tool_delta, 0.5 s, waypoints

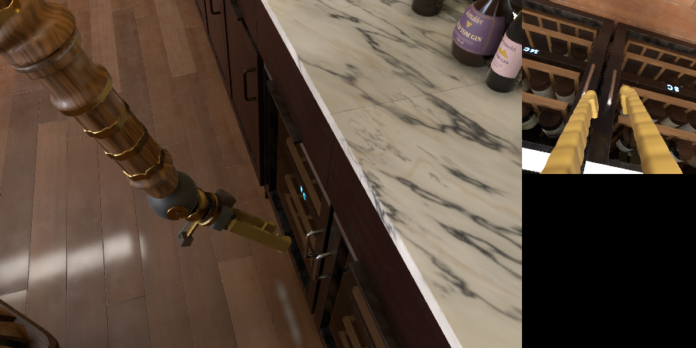R 19 917 572, 62 76 19, -54 24 81, 41. Camera 1530, -1 77 64, 100 1 0

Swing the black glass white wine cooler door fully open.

R490515554503497546500
